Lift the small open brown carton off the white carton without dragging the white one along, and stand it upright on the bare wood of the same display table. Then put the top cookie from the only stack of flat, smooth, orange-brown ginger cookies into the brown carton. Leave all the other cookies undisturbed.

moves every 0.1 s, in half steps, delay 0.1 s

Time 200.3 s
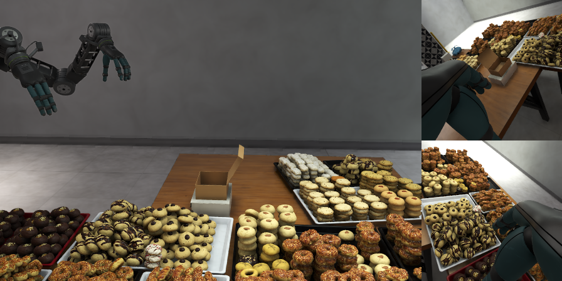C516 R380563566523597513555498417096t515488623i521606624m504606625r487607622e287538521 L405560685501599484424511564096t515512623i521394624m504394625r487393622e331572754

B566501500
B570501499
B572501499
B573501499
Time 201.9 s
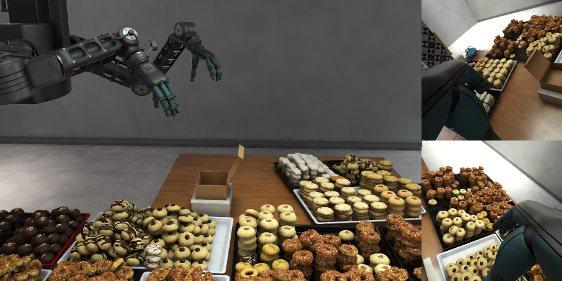C516 R466563557523597512555498416096t515488623i521606624m504606625r487607622e375538512 L493560676501599484424511564096t515512623i521394624m504394625r487393622e421572744

hold
hold
hold
hold
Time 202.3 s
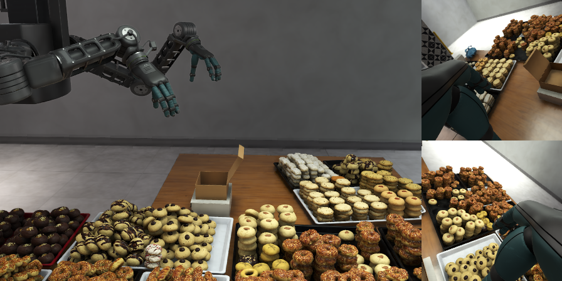C516 R466563557523597512555498417096t515488623i521606624m504606625r487607622e375538512 L492560676501599484424511564096t515512623i521394624m504394625r487393622e420572744

R500502502t500501500i500499500m500499500r500499500
R503506505500496498500t500512501i500488501m500488500r500488500
R507516511501492498500t500512501i500486501
R514532521502484493500t500514501i500487501m500488500r500489500
R519546532504476491500t500513500i500488500m500488500r500488500
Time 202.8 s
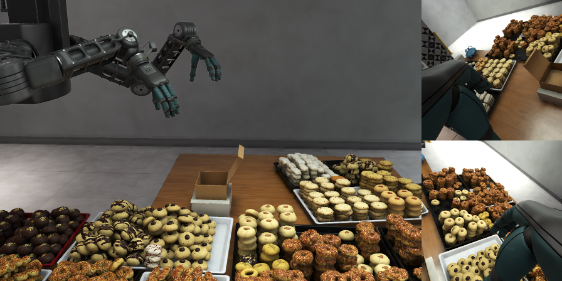C516 R466564558523596513557497418083t515498624i521595625m504597625r488597622e375539512 L492560676501599484424511564096t515512623i521394624m504394625r487393622e420572744

R523556540503470489500t500512500i500489500m500488500r500488500
R525560543503468487500t500512500i500490500m500488500r500488500
R528562544503466487500t500511500i500488500m500488500r500488500
R528564546505466486500t500510500i500488500m500488500r500488500
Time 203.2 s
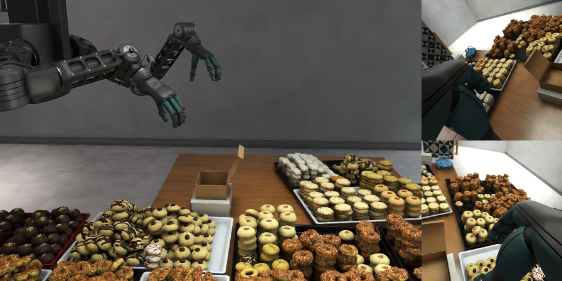C516 R471575566527594520572494430055t515512624i521581626m504583625r488583622e374543512 L492560676501599484424511564096t515512623i521394624m504394625r487393622e420572744

R530564544505466486500t500509500i500489500m500488500r500488500
R530564544505466486500t500508500m500495500r500494500
R528566544505466486500t500503500m500495500r500496500e506522507
R528568544505468486500t500503500r500498500e511522510
